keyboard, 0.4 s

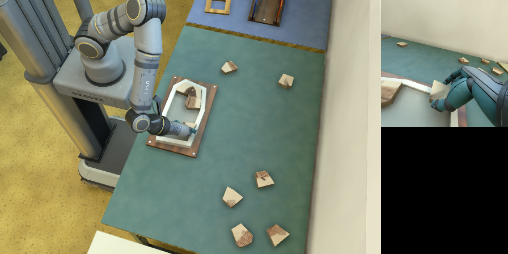R -12 956 533, 25 83 49, 89 -1 -45, 26, tips 13 11 104, 12 63 105, 5 37 53. Base. Camera 1025, 0 87 49, 100 0 0

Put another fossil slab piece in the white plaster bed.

> a7 f6 s2 q3 x15
